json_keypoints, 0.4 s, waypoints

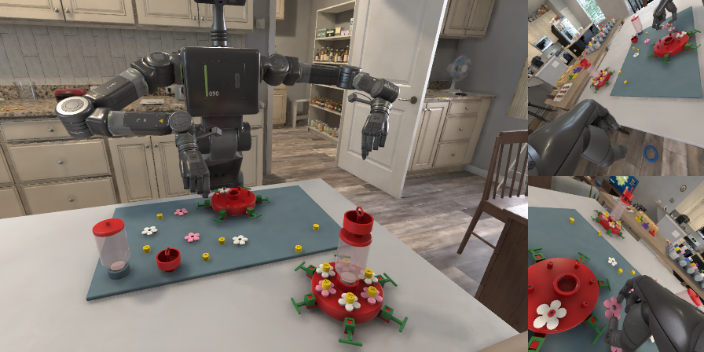R 389 -137 72, 0 0 -100, 98 18 0, 14, tips 17 26 107, 18 66 108, 6 45 65, -10 41 58, -22 41 52. L 412 413 165, 0 -1 -100, -70 71 -1, 16, tips 15 -25 125, 15 -69 125, 6 -43 74, -10 -41 65, -22 -39 60. Base. Camera 1160 -195 462, -87 29 -39, 31 95 2
{"right": {"points": [388.7, -137.0, 191.8, 372.4, -140.3, 71.7, 406.0, -134.3, 71.8], "thumb": [17.0, 26.3, 106.7], "index": [17.6, 66.0, 108.1], "middle": [6.2, 45.0, 64.9], "ring": [-10.3, 41.5, 57.6], "little": [-21.6, 40.9, 52.2]}, "left": {"points": [411.7, 413.9, 284.9, 399.3, 426.1, 164.8, 424.6, 400.3, 165.0], "thumb": [14.7, -24.9, 124.7], "index": [15.0, -68.8, 125.2], "middle": [6.4, -43.4, 74.3], "ring": [-10.1, -40.7, 65.5], "little": [-21.6, -39.3, 59.6]}, "base": [0.0, 0.0, 0.000]}

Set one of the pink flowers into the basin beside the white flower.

{"right": {"points": [368.1, -91.8, 184.5, 358.6, -93.6, 64.5, 378.4, -90.9, 64.5], "thumb": [16.9, 29.0, 105.3], "index": [18.3, 61.3, 106.5], "middle": [6.2, 44.7, 65.0], "ring": [-10.4, 41.7, 57.4], "little": [-21.1, 40.5, 52.2]}, "left": {"points": [411.8, 414.3, 284.1, 399.4, 426.5, 164.0, 424.7, 400.8, 164.3], "thumb": [14.8, -24.9, 124.8], "index": [14.4, -69.3, 125.2], "middle": [6.3, -43.7, 73.9], "ring": [-10.2, -40.8, 65.6], "little": [-20.7, -39.3, 58.9]}, "base": [-0.1, -0.1, 0.000]}
